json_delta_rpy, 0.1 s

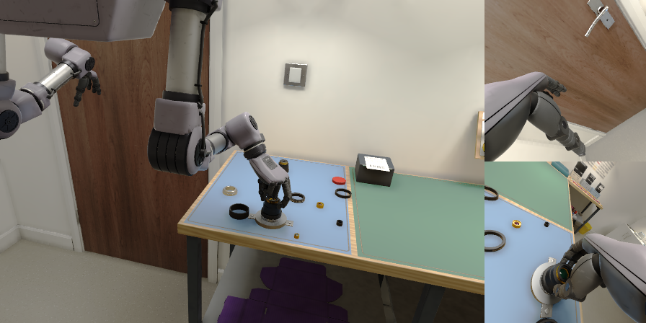R 233 -372 68, 0 0 -100, -34 -94 0, 40, tips 14 18 124, 23 73 125, 5 73 125, -12 42 56, -28 40 51. L 419 353 252, 17 30 -94, -98 -2 -18, 96, tips 15 12 123, 26 -105 124, 5 -106 125, -16 -106 122, -40 -102 103. Base. Camera -592 -474 544, 89 21 -40, 25 -97 5

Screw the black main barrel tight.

{"right": {"rotation": {"roll": 0.0, "pitch": 0.0, "yaw": 2.0}, "grip": 0.43}}
